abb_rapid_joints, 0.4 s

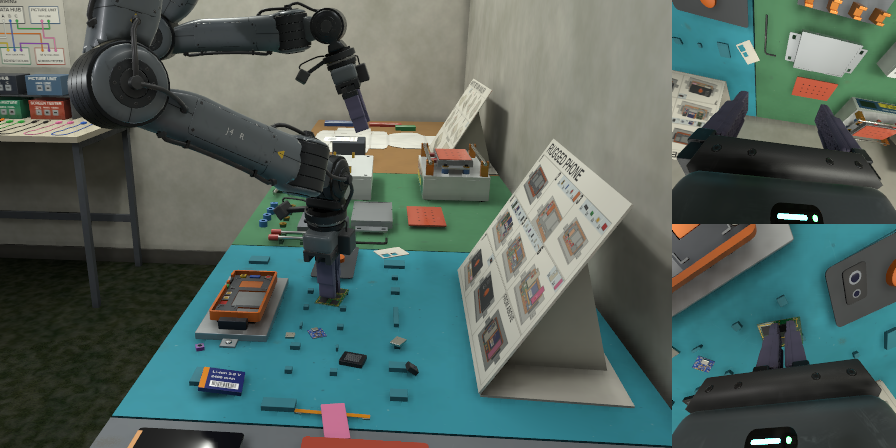R joints -11 21 -40 91 -26 -59 84, 236 -97 19, 4 13 -99, 29 95 14, 10. L joints -41 -3 3 139 -8 -79 3, 276 248 256, 34 0 -94, 0 100 0, 94. Torso joints 743. Base. Camera 313 -1079 458, -6 95 -31, 100 7 1
T_ROB_R: MoveAbsJ [-10.8,21.4,-39.7,91.3,-26.1,-59.4,84.5], vmax, fine, tool0;
T_ROB_R: g_MoveTo 9.9;
T_ROB_L: MoveAbsJ [-40.5,-2.9,3.3,139.4,-7.7,-78.6,3.2], vmax, fine, tool0;
T_ROB_L: g_MoveTo 94.0;
Set_torso [743.4];
Set_base [0.0,0.0,0.0];

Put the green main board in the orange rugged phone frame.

T_ROB_R: MoveAbsJ [-12.7,21.7,-36.7,96.6,-30.5,-63.1,86.9], vmax, fine, tool0;
T_ROB_R: g_MoveTo 0.0;
T_ROB_L: MoveAbsJ [-40.5,-3.3,3.5,139.4,-7.8,-78.6,2.9], vmax, fine, tool0;
